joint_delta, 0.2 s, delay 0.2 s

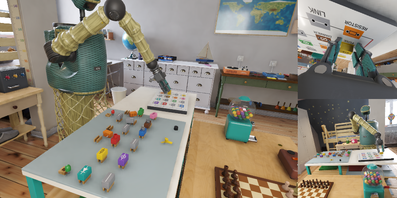R joints 123 -13 57 107 -110 -45 106, 601 340 55, 50 26 -83, -44 90 1, 42. Torso joints 523. Base. Camera 1307 -755 441, -59 73 -34, 77 64 5

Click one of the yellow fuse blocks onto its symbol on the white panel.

R502501501502501499501511 B500500500
